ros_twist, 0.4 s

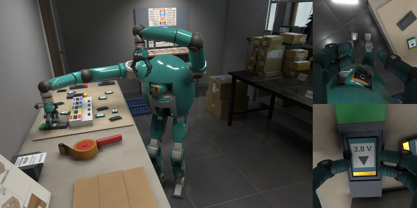R 588 -544 31, 1 -1 -100, -91 -41 -1, 39, tips 0 -30 130, 12 27 131, -12 27 131. L 370 -41 308, 0 0 -100, 0 -100 0, 38, tips 0 28 145, 12 -27 146, -12 -27 146. Base. Camera 1528 436 637, -87 -30 -38, -31 95 -3

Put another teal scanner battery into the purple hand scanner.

right_twist: {linear: {x: -0.048, y: -0.016, z: 0.045}, angular: {x: 0.02, y: 0.01, z: -0.07}}
right_gripper: {position: 0.044}
right_thumb: {thumb_x: 0.000, thumb_y: -0.005, thumb_z: 0.000}
right_index: {index_x: 0.000, index_y: 0.008, index_z: 0.000}
right_middle: {middle_x: 0.000, middle_y: 0.008, middle_z: 0.000}
left_twist: {linear: {x: 0.000, y: 0.000, z: 0.000}, angular: {x: 0.00, y: 0.00, z: 0.00}}
left_gripper: {position: 0.038}
left_thumb: {thumb_x: 0.000, thumb_y: 0.000, thumb_z: 0.000}
left_index: {index_x: 0.000, index_y: 0.000, index_z: 0.000}
left_middle: {middle_x: 0.000, middle_y: 0.000, middle_z: 0.000}
cmd_vel: {linear: {x: 0.000, y: 0.000}, angular: {z: 0.000}}
